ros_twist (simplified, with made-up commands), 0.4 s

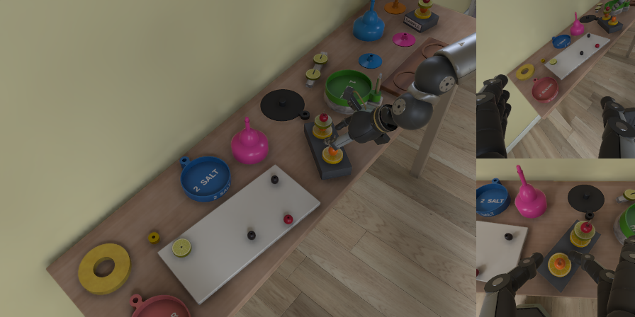R 550 -299 998, 68 -1 -73, 1 -100 3, 35, tips 0 -27 145, 23 97 134, 0 26 147, -23 103 129. L 409 343 1122, 66 -54 -52, -74 -59 -33, 126, tips 0 76 145, 23 -74 147, 0 -74 147, -23 -74 147. Base. Camera 240 362 1816, 44 -44 -78, -78 -62 -9

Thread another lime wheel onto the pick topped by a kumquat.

right_twist: {linear: {x: 0.071, y: 0.187, z: 0.017}, angular: {x: -0.01, y: 0.03, z: 0.29}}
right_gripper: {position: 0.056}
right_thumb: {thumb_x: 0.000, thumb_y: -0.024, thumb_z: 0.000}
right_index: {index_x: 0.000, index_y: 0.003, index_z: -0.004}
right_middle: {middle_x: 0.000, middle_y: 0.022, middle_z: 0.000}
right_ring: {ring_x: 0.000, ring_y: 0.000, ring_z: 0.000}
left_twist: {linear: {x: 0.002, y: 0.001, z: -0.001}, angular: {x: 0.00, y: 0.00, z: 0.00}}
left_gripper: {position: 0.126}
left_thumb: {thumb_x: 0.000, thumb_y: 0.000, thumb_z: 0.000}
left_index: {index_x: 0.000, index_y: 0.000, index_z: 0.000}
left_middle: {middle_x: 0.000, middle_y: 0.000, middle_z: 0.000}
left_ring: {ring_x: 0.000, ring_y: 0.000, ring_z: 0.000}
cmd_vel: {linear: {x: 0.000, y: 0.000}, angular: {z: 0.000}}
